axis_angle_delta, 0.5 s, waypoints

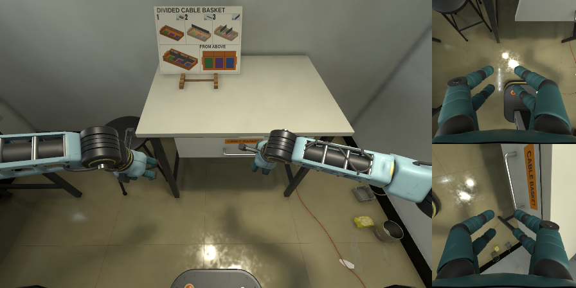R 501 -157 768, 45 -1 -89, 87 -25 43, 30, tips 19 -23 131, 19 23 131, -19 24 131, -19 -23 131. L 419 223 821, 31 -1 -95, -1 -100 1, 32, tips 19 24 131, 19 -24 131, -19 -24 131, -19 24 131. Base. Head 0 52. Camera 129 0 1326, 62 0 -79, 0 -100 0

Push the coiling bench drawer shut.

right position: -8.2 -7.0 5.9; rotation: 0.33 0.41 -0.85 16.5; thumb: 0.0 0.0 0.0; index: 0.0 -0.1 -0.1; middle: 0.0 0.0 0.0; ring: 0.0 0.1 -0.1
left position: 0.0 -0.1 0.0; gripper: 3.2; index: 0.0 0.0 0.0; middle: 0.0 0.0 0.0
base: 0.0 0.0 0.0
head: -0.1 0.0
